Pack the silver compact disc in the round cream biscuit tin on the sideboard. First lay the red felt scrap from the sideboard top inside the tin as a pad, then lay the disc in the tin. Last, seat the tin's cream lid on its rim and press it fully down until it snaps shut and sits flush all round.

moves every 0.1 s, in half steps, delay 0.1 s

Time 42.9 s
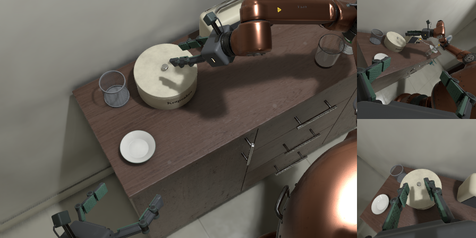C563 R491757433431565532542500591048e615737442 L464725321546539580587462469138e480738205

hold
hold
hold
hold
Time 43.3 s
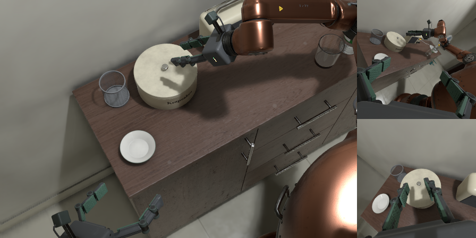C563 R491757433431565532542500591048e615737442 L464725321546539580587462469138e480738205

hold
hold
hold
hold
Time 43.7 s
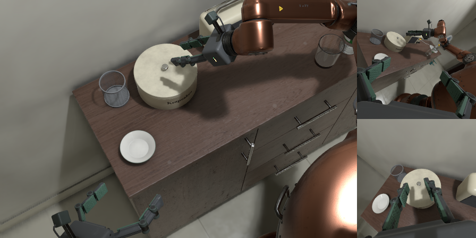C563 R491757433431565532542500591048e615737442 L464725321546539580587462469138e480738205

done
